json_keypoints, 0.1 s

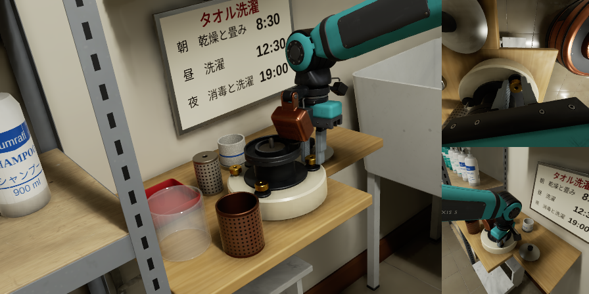R 660 -6 75, -2 14 -99, -99 -17 0, 24. Camera 59 667 518, 74 -54 -40, -64 -75 -16
{"arm": {"points": [662.7, -22.8, 193.6, 681.6, -2.6, 74.8, 638.4, -10.0, 74.7]}}

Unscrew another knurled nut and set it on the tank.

{"arm": {"points": [655.0, -22.0, 193.4, 686.9, -11.1, 74.6, 629.6, -0.1, 74.6]}}
